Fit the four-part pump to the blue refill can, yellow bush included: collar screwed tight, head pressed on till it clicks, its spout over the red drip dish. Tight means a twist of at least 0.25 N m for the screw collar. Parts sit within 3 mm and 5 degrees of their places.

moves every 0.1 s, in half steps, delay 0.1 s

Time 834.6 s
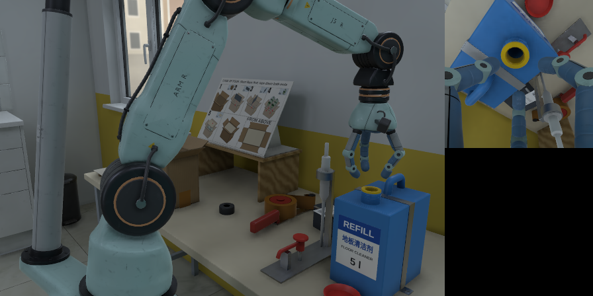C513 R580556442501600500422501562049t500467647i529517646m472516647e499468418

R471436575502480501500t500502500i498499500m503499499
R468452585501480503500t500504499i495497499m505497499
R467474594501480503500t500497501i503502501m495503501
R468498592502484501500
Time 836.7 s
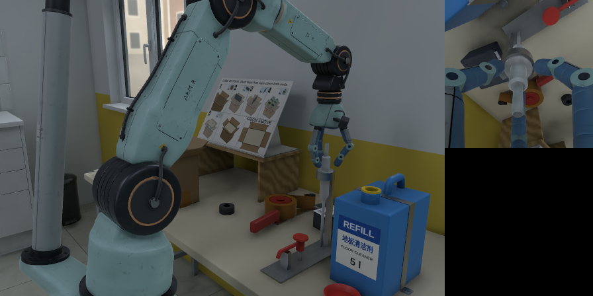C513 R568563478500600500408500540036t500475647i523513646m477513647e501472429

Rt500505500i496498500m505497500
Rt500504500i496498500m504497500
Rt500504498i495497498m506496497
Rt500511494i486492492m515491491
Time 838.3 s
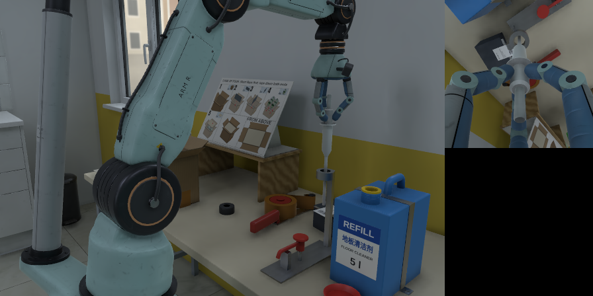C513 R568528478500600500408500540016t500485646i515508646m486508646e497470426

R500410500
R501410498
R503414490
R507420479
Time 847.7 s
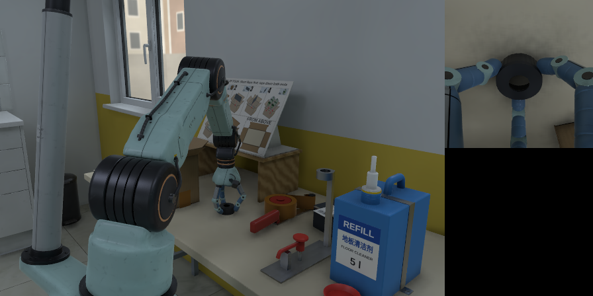C513 R504624545500600500402500522047t500469645i528516645m472516646e488509477

R500486500t500518493i476486489m525487489
R501472498i476487489m524487489
R510450487500498500500
R519428474t500517494i477487490
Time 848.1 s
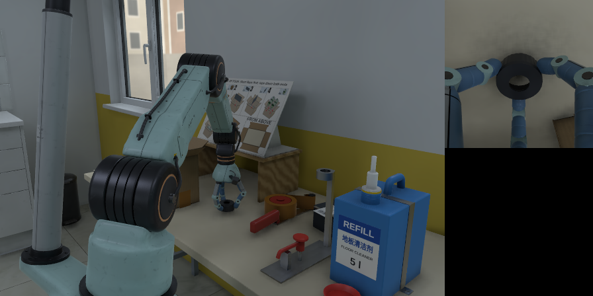C513 R504619545500600500402500521047t500469645i528516646m472516646e488507476

R528416463499498502500
R532414456499496502500
R538414450
R540418447498496499500i477488490m523488490
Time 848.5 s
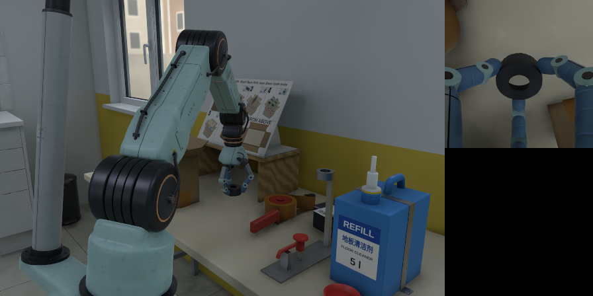C513 R510601536500600501402500519047t500469646i528515646m472516646e490494466

R544422442498496499500
R545424441498496499500
R547428437497496501500
R548430435497496501500
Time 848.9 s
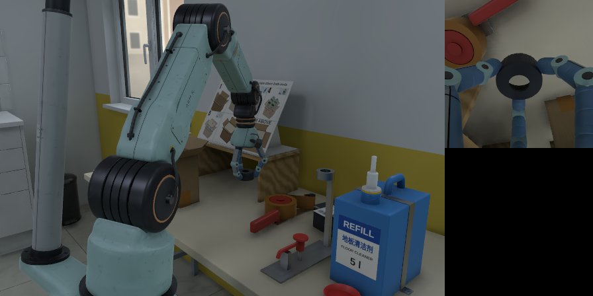C513 R520584524500600501401500516047t500469646i528516646m472516646e491482453

R549434434500496500500
R551436430498494499500
R552440428498494499500
R553442427
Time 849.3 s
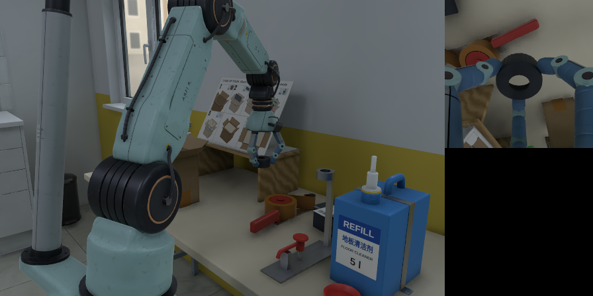C513 R531569509500600500401500513047t500469646i528516646m472516646e491473440

R553446427497496501500
R554448425497494501500
R557452424498494499500
R558456422498496499500
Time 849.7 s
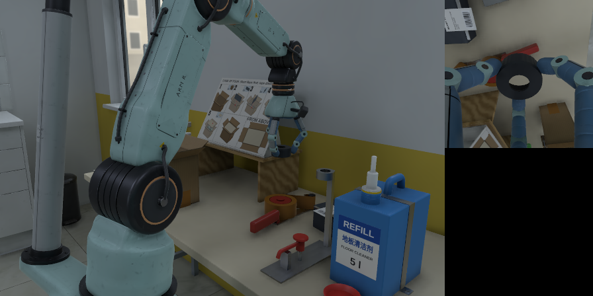C513 R543558492500600500400500509047t500469646i528516646m472516646e490468430

R557460420498496499500
R557462420498496499500
R557466420498496499500
R560468419498496499500
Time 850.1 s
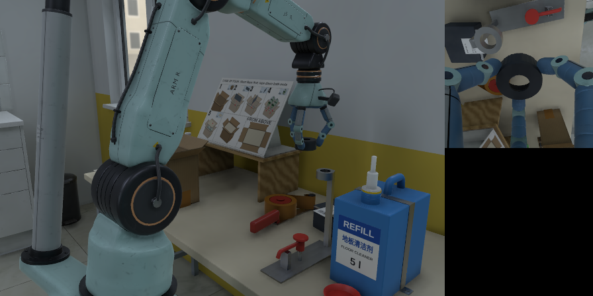C513 R557548472500600500400500506047t500469646i528516646m472516646e489465421

R561472417498496499500
R561476417498496499500
R560480415498496499500
R560484415
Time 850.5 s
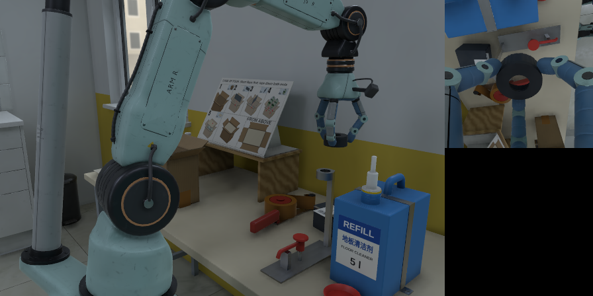C513 R569543456500600500400500503047t500469646i528516646m472516646e491465418

R557490420498498499500
R551496430
R533506454500498500500
R516512477t500516494i477489490m523489490
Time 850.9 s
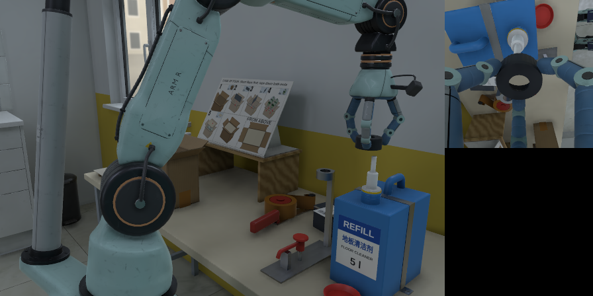C513 R580541440500600500400500501047t500469646i528516646m472516646e496466416

R505510491498500499500
hold
hold
hold
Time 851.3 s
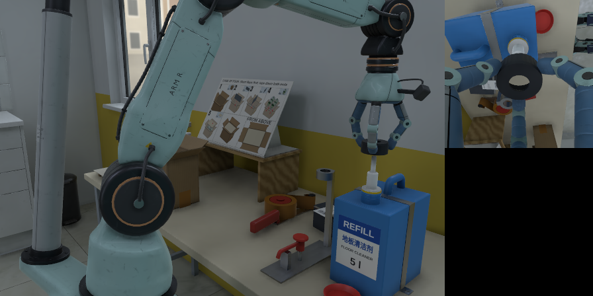C513 R581543438500600500400500501047t500469646i528516646m472516646e498467416

R502510501
R501522503
R501538503
R502550501
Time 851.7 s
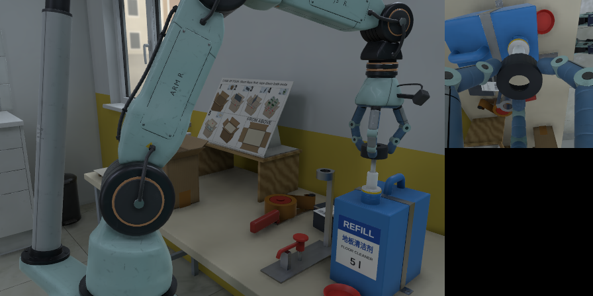C513 R581548438500600500400500501047t500469646i528516646m472516646e499467416

R502552501
R500550500
R500544500
R500538500
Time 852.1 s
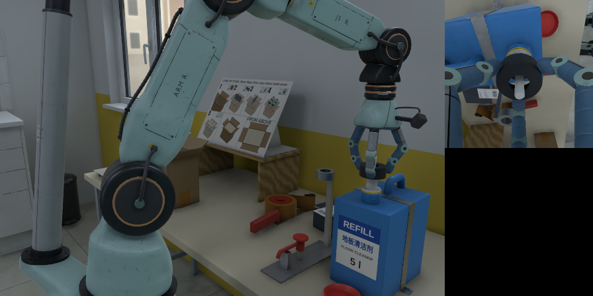C513 R582559438500600500400500501047t500469646i528516646m472516646e501469417

R500530500
R498526499
R497520501
R499514502
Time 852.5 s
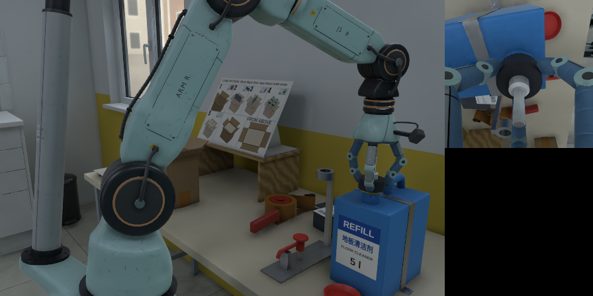C513 R581564438500600500400500501047t500469646i528516646m472516646e503469417

R500508500
R500504500
Rt500517494i475489490m523489491
hold
R499502502500502500500
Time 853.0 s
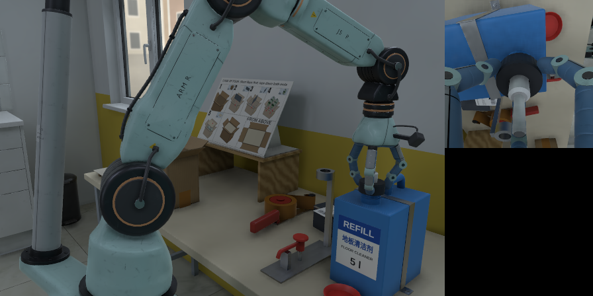C513 R582565438500600500400500501047t500469646i528515646m473516646e503470418

R499502502500520500500
R499504502500544500500
R499504502500572500500
R499502502502592501500
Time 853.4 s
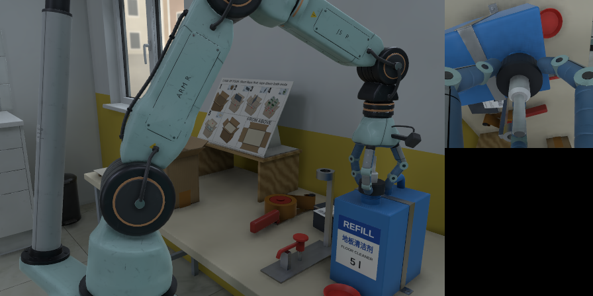C513 R582565438500600500401500517047t500469646i528516646m473516646e503470418

R499504502502602501500
R499504502500604500500
R498502503500606500500i476490490m522489491
R498502503500602500500
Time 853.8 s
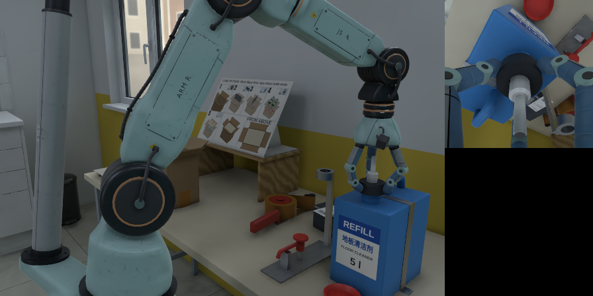C513 R581565438500600500446500584047t500469646i528515646m473516646e503470418

R499504502500602500500
R501504503502604501500
R501502503502604501500
R501502503500606500500
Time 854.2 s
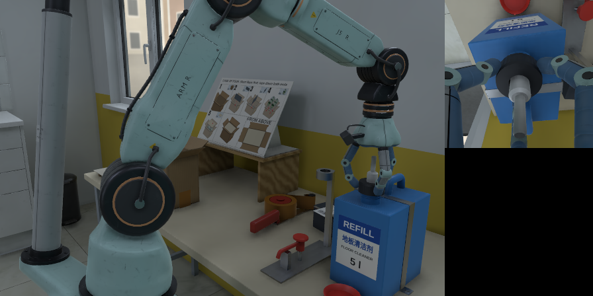C513 R581565438500600500510500599047t500469646i528515646m473516646e503470418

R500502504500606500500
R501502503501604498500
R501502503501604498500
R501502503500602500500
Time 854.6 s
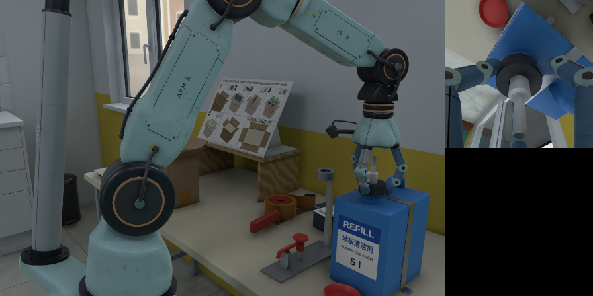C513 R581566438500600500578500563047t500469646i528516646m472516646e503470418

R501502503502604501500
R501502503503604499500
R502502501501604498500
R502502501500604500500
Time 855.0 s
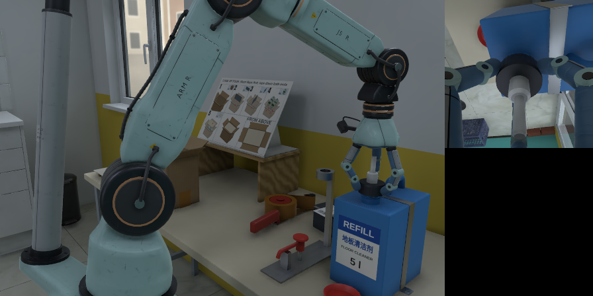C513 R581566438500600500600500492047t500469646i527516646m472516646e503470418

R502502501500604500500
R502502501500606500500
R500502500501604498500
R500502500501604498500t500515495i477490491m523490491
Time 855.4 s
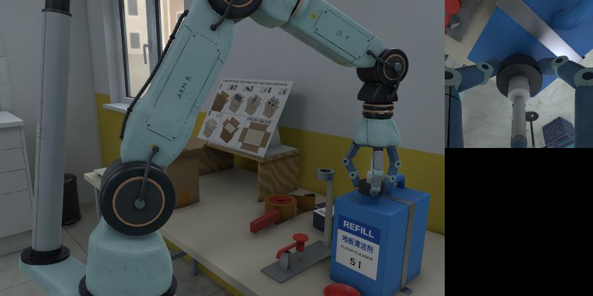C513 R581566438500600500565500424047t500469646i528516646m472516646e503470418

R500502500500604500500
R500502500500602500500
R500502500501602498500
R500502500501602498500t500514495i478491491m521490492
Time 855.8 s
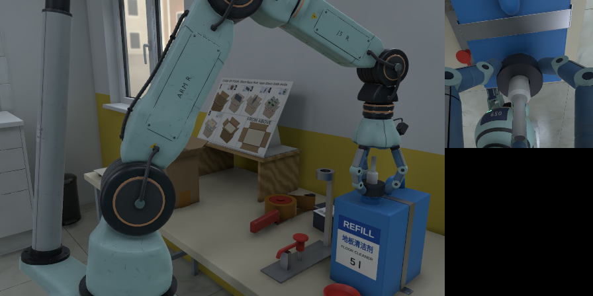C513 R581566438500600500492500400047t500470646i528516646m473517646e503470418

R500502500500602500500
R500502500502598501500t500511496i483493494m516492494
R497502501500582500500t500504499i494498499m506497499
R497502501500556500500t500499500i501500500m499500500
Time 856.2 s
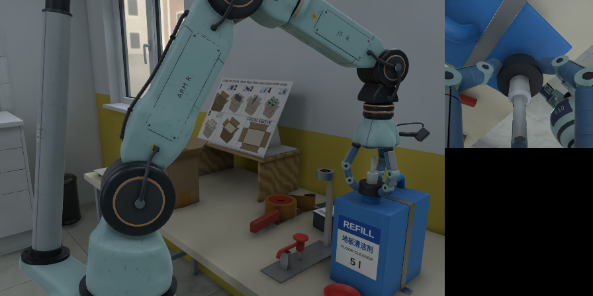C513 R582566438500600500420500440048t500469646i528516646m473517646e503470418

R499502502500530500500t500497500i502502500m497502500
R500502500500508500500t500497500i502502500m496502500
R500502500500478500500i501502500
R498500499500452500500
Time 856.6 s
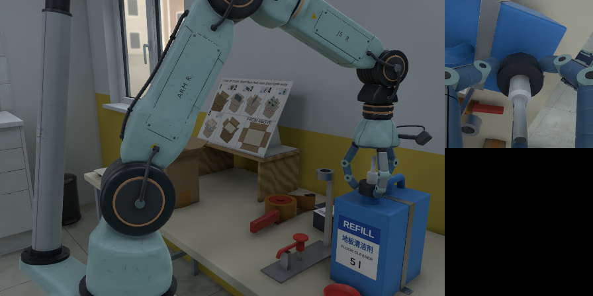C513 R581566438500600500410500456054t500466646i531518646m470519646e503470418

R498498499500424500500t500498500m499500500
R500498500500400500500t500497500m499500500
R500500500500392500500i501500500m499500500
R500500500500392500500
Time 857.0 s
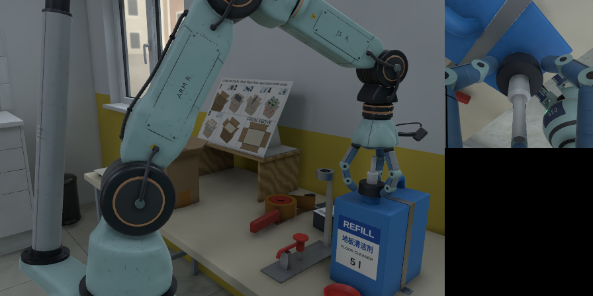C513 R581566438500600500446500416057t500464646i532519646m469519646e503470418

R500498500500390500500m499500500
R500498500500392500500
R501500498500390500500
R501500498500392500500
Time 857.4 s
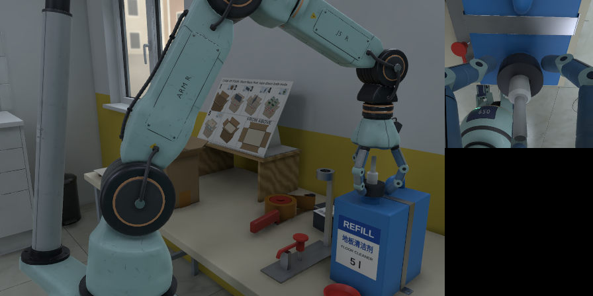C513 R581566438500600500526500403059t500462646i533519646m468519646e503470418

R500500500500390500500
R500500500500390500500
R500500500500390500500
R500500500500392500500
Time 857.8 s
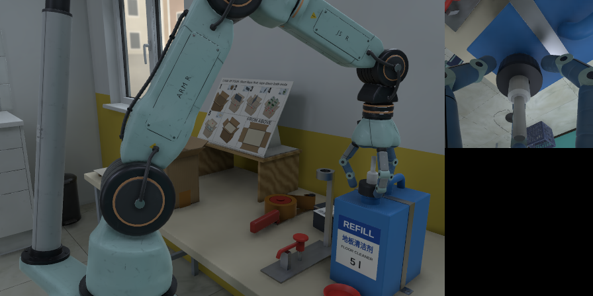C513 R581566438500600500589500454059t500462646i533519646m467519646e503470418

R500500500498390499500
R500500500498390499500
R500500500499390502500
R500500500499390502500
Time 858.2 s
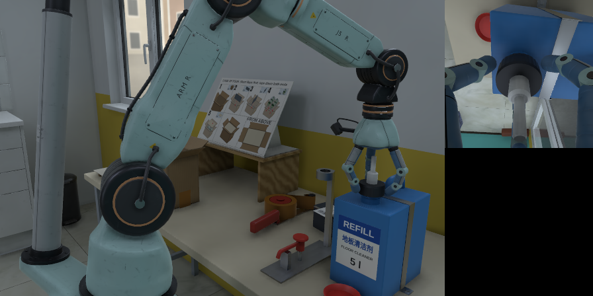C513 R581566438500600500590500544059t500462646i533519646m467519646e503470418

R500500500500390500500
R500500500500390500500
R500500500500390500500
R500500500500392500500
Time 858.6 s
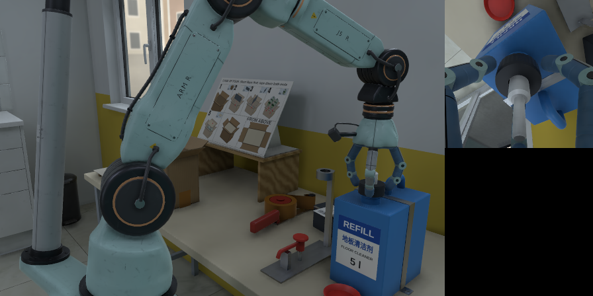C513 R581566438500600500537500593059t500462646i533519646m467519646e503470418

R500500500500392500500
R500500500498390499500
R500500500498392499500
R500500500500390500500
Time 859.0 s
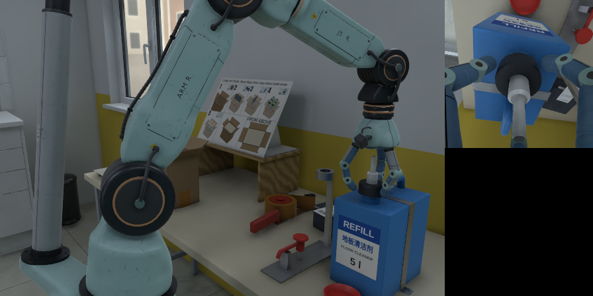C513 R581566438500600500457500590059t500462646i533519646m467519646e503470418

R500500500500390500500
R500500500500396500500t500504500i496498500m504498500
R499500502500414500500
R500500500500438500500i496498500m504498500
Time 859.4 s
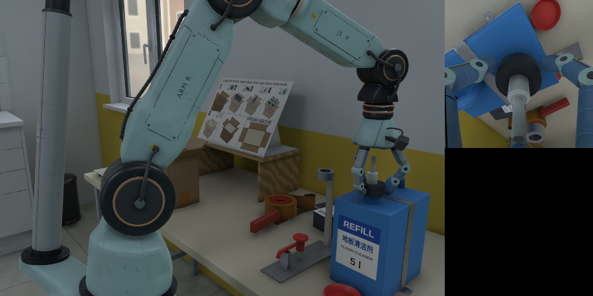C513 R581566438500600500405500530058t500463646i532518646m468519646e503470418

R498500499500466500500t500504500i496498500m503498500
Rt500504499i494496498m506496498
R500500500t500515495i482489492m519489492
Rt500525490i471483484m529483484
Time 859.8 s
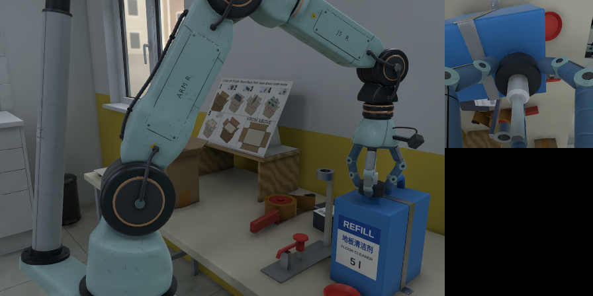C513 R581566438500600500400500501050t500466646i528517646m472516646e503470418

R500500500500504500500t500525490m529484485
R500498500500524500500t500523491i473483486m527484486
R500498500500548500500
R500500500500576500500t500522491i474485487m525484487
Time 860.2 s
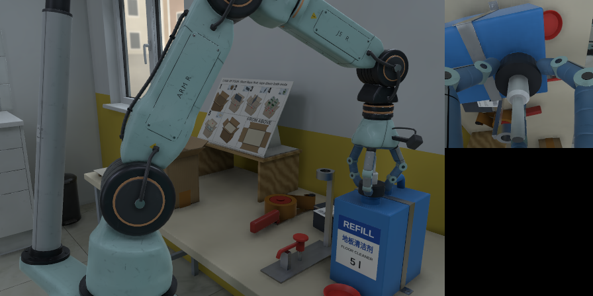C513 R581566438500600500400500509047t500467646i527515645m474516645e503470418

R500500500500598500500t500521492m524484488
R500500500500606500500i475486488
R500500500500610500500
R500500500500610500500
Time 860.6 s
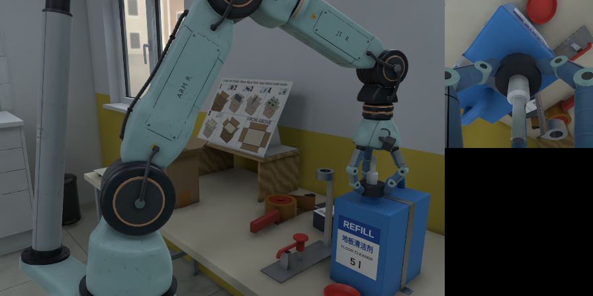C513 R581566438500600500428500569047t500467646i527515645m474516645e503470418

R498500499500610500500
R498500499502610501500
R498500499502610501500
R498500499500612500500
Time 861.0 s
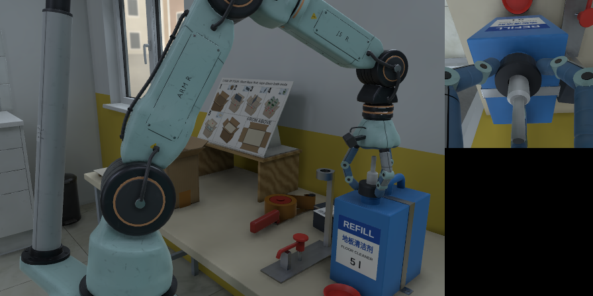C513 R581566438500600500513500599047t500468646i527516645m473516645e503470418

R498500499500610500500t500520492i476486488m523484488
R498500499500608500500t500520493i477486489
R498500499500608500500
R497500501500610500500i477485489
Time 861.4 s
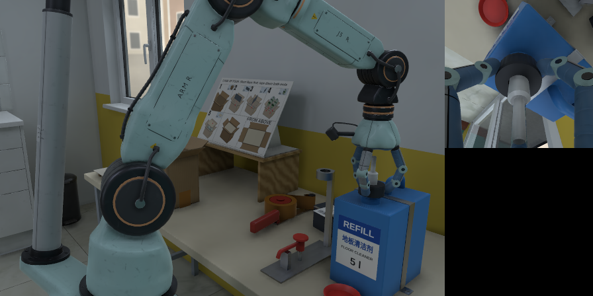C513 R581567438500600500575500566047t500468645i527516645m473516646e503470418

R497500501502610501500
R497500501502610501500
R497500501500610500500
R497500501500608500500
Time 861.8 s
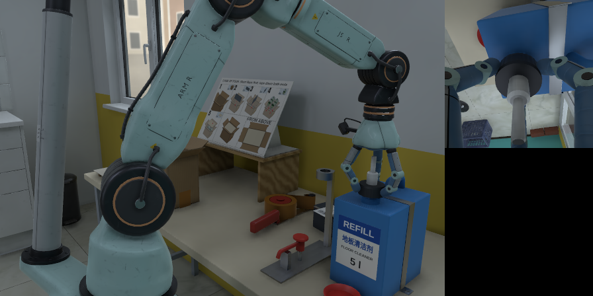C513 R581567438500600500599500488047t500468646i527516646m473516645e504470418

R497500501500610500500
R497500501500610500500t500519493i477485489m522484489
R497500501500610500500
R497500501501610498500
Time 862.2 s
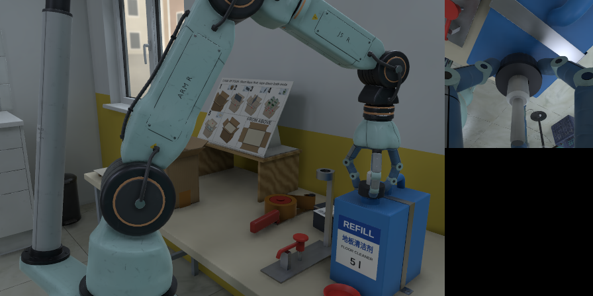C513 R581567438500600500558500419047t500468646i527516646m473516646e504470418

R499500502500612500500
R499500502500608500500
R499500502500610500500
R499500502500610500500
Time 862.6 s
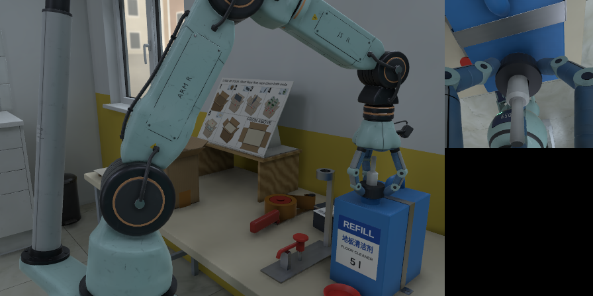C513 R581567438500600500479500402047t500468646i527516646m473516646e504470418

R499500502500604500500t500514495i483489493m516487493
R499500502500586500500t500505498i494496498m506496498
R499500502500564500500t500499500i501501500m499501500
R500500500500534500500t500497500i502502500m497502500
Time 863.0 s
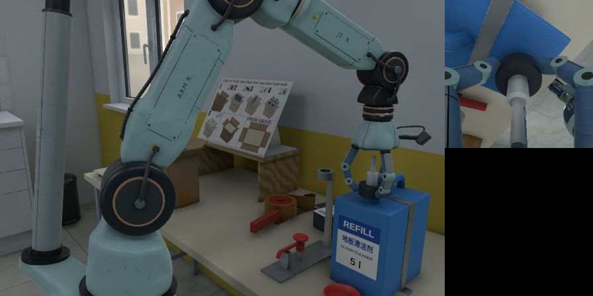C513 R581567438500600500418500443048t500467646i528516646m473516646e504470418

R500500500500508500500i502502500
R500500500500478500500
R500500500500452500500i501501500m498501500
R500500500500422500500t500499500i502501500m497501500
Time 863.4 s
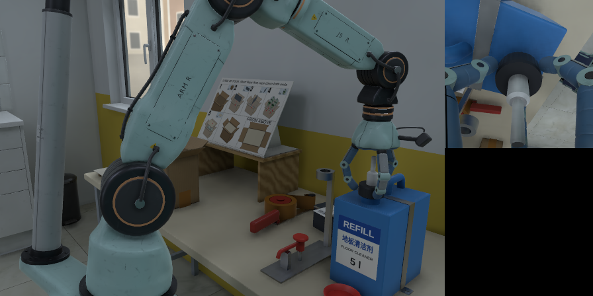C513 R581567438500600500413500450054t500464646i530518646m471518646e504470418

R500500500500400500500t500499501m497500501
R500500500500394500500t500499501m498500501
R500500500500392500500
R500500500500390500500t500499500
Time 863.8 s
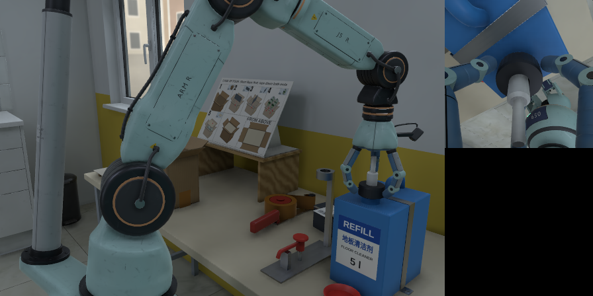C513 R581567438500600500464500407058t500463646i532519646m468519646e504470418

R500500500500390500500i501500501
R500500500500388500500
R500500500500390500500
R500500500500390500500
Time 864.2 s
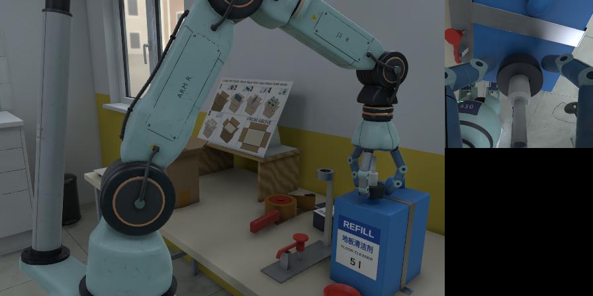C513 R581567438500600500545500411060t500462646i533519647m467519647e503470418

R500500500500392500500
R500500500500392500500
R500500500500392500500
R500500500500390500500
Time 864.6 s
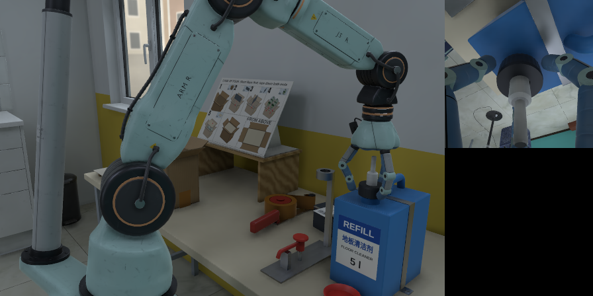C513 R581567438500600500596500473060t500462646i533519647m467519647e503470418

R500500500500392500500
R500500500500390500500
R500500500497392501500
R500500500498392499500
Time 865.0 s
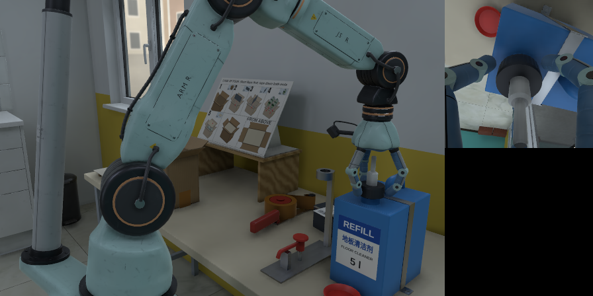C513 R581567438500600501585500553060t500462646i533519647m467519647e503470418

R500500500500390500500
R500500500500392500500
R500500500500390500500
R500500500500390500500
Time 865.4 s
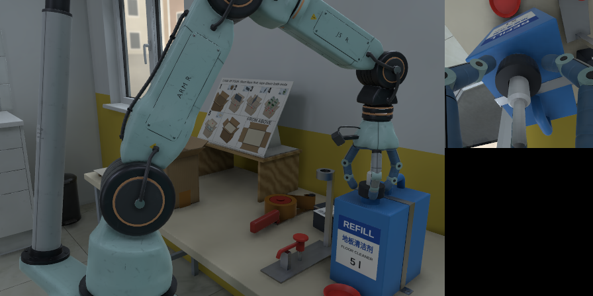C513 R581567438500600500508500600060t500462646i533519647m467519647e503470418

R500500500498390499500
R500500500498390499500
R500500500500390500500
R500500500499390502500
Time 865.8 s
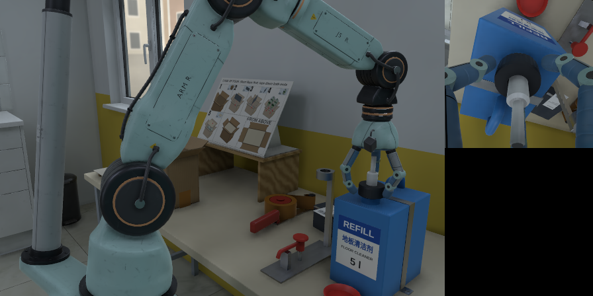C513 R581567438500600500439500579060t500462646i533519647m467519647e503470418

R500500500500396500500t500505500i495498500m504497500
R500500500500414500500
R500500500500438500500t500505500i495497500m504497500
R500500500500466500500t500502499i497498499m503499499
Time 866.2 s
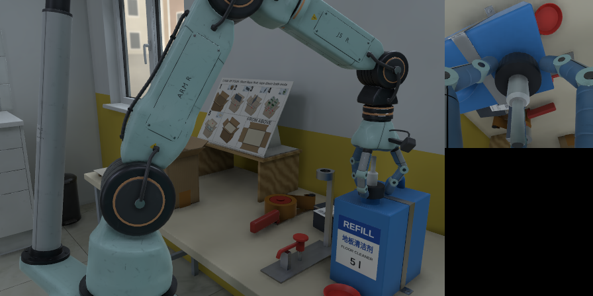C513 R581567438500600500401500516053t500465647i530517647m470517647e504470418

Rt500511497i486492495m514493495
Rt500519493i477486489m523488489
Rt500521492i474485487m526486488
R500498500500504500500t500519493i477486489m524488489
